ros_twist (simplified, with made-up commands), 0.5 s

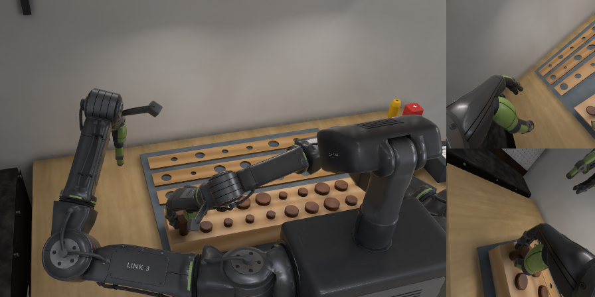R 377 269 110, 15 -3 -99, 70 71 8, 15, tips 14 31 123, 23 59 124, 5 64 125, -10 43 56, -22 42 51. L 500 393 279, 3 0 -100, -100 9 -3, 71, tips 15 -4 124, 23 -89 125, 6 -90 125, -10 -40 66, -22 -39 59. Base. Camera -486 434 1035, 75 -23 -61, -27 -96 3

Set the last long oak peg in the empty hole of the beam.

right_twist: {linear: {x: -0.001, y: 0.002, z: -0.002}, angular: {x: 0.00, y: 0.00, z: 0.00}}
right_gripper: {position: 0.000}
right_thumb: {thumb_x: 0.000, thumb_y: 0.000, thumb_z: 0.000}
right_index: {index_x: 0.000, index_y: 0.000, index_z: 0.000}
right_middle: {middle_x: 0.000, middle_y: 0.000, middle_z: 0.000}
right_ring: {ring_x: 0.000, ring_y: 0.000, ring_z: 0.000}
right_little: {little_x: 0.000, little_y: 0.000, little_z: 0.000}
left_twist: {linear: {x: 0.000, y: 0.000, z: 0.000}, angular: {x: 0.00, y: 0.00, z: 0.00}}
left_gripper: {position: 0.071}
left_thumb: {thumb_x: 0.000, thumb_y: 0.000, thumb_z: 0.000}
left_index: {index_x: 0.000, index_y: 0.000, index_z: 0.000}
left_middle: {middle_x: 0.000, middle_y: 0.000, middle_z: 0.000}
left_ring: {ring_x: 0.000, ring_y: 0.000, ring_z: 0.000}
left_little: {little_x: 0.000, little_y: 0.000, little_z: 0.000}
cmd_vel: {linear: {x: 0.000, y: 0.000}, angular: {z: 0.000}}
